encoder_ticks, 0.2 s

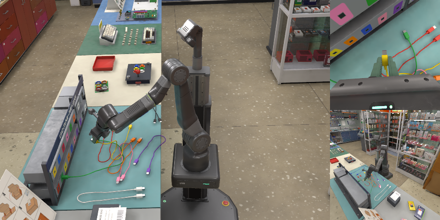R joints 61 22 93 -32 53 74, 173 -507 114, -24 -44 -87, -89 46 1, 15. Torso joints 315. Base. Camera 1596 -13 1228, -83 -8 -54, -8 100 -3
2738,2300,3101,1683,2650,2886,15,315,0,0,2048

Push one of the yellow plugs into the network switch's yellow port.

2706,2330,3048,1716,2631,2792,0,315,0,0,2048
